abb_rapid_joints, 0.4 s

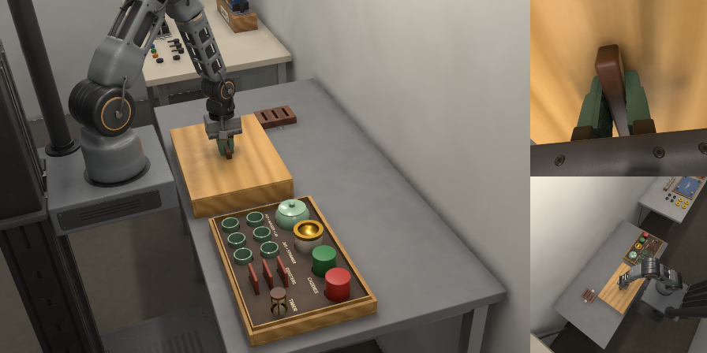R joints -28 36 128 -1 17 121, 364 159 876, 0 0 -100, -100 5 0, 16. Torso joints 581. Base. Camera 63 -1280 1725, 23 81 -55, 95 -32 -7
MoveAbsJ [-27.7,36.1,127.5,-0.8,16.6,121.3], vmax, fine, tool0;
g_MoveTo 15.9;
Set_torso [580.7];
Set_base [0.0,0.0,0.0];

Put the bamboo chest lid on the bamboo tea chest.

MoveAbsJ [-26.0,25.7,130.2,-0.5,24.2,119.4], vmax, fine, tool0;
g_MoveTo 6.7;
